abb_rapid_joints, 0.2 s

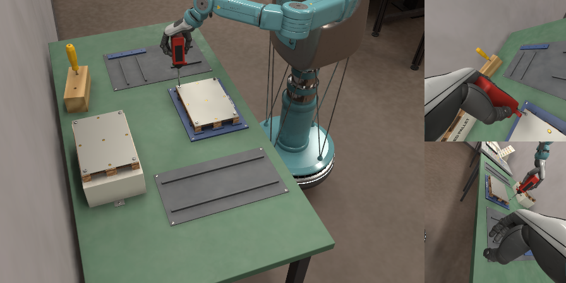R joints 86 73 -78 133 87 -56 2, 390 -199 124, 0 0 -100, 52 85 0, 26, tips 15 26 124, 24 67 126, 6 67 125. L joints 110 34 -98 81 83 -56 28, 632 145 189, 1 0 -100, -91 40 -1, 35, tips 24 -21 124, 22 -73 125, 6 -68 125. Torso joints 291. Base. Camera 953 1384 1016, -24 -67 -70, -94 34 0
T_ROB_R: MoveAbsJ [86.1,73.0,-78.3,133.1,86.7,-55.7,1.6], vmax, fine, tool0;
T_ROB_R: g_MoveTo 26.3;
T_ROB_R: Set_thumb [15.3,26.1,124.3];
T_ROB_R: Set_index [23.8,67.5,125.6];
T_ROB_R: Set_middle [6.2,67.5,125.0];
T_ROB_L: MoveAbsJ [109.9,33.9,-97.9,81.4,83.4,-56.4,28.0], vmax, fine, tool0;
T_ROB_L: g_MoveTo 34.6;
T_ROB_L: Set_thumb [23.7,-21.0,124.0];
T_ROB_L: Set_index [21.8,-72.8,125.4];
T_ROB_L: Set_middle [5.6,-68.4,124.5];
Set_torso [290.9];
Set_base [0.0,0.0,0.0];

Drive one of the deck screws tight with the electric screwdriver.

T_ROB_R: MoveAbsJ [86.1,73.0,-78.3,132.9,86.8,-55.7,1.4], vmax, fine, tool0;
T_ROB_R: g_MoveTo 26.8;
T_ROB_R: Set_thumb [15.0,25.6,124.3];
T_ROB_R: Set_index [23.8,67.6,125.6];
T_ROB_L: MoveAbsJ [109.3,33.7,-97.8,81.1,84.2,-56.0,26.1], vmax, fine, tool0;
T_ROB_L: g_MoveTo 20.0;
T_ROB_L: Set_thumb [11.1,-58.1,109.9];
T_ROB_L: Set_index [21.6,-52.5,120.0];
T_ROB_L: Set_middle [5.7,-56.4,119.5];
Set_base [0.1,0.0,0.0];
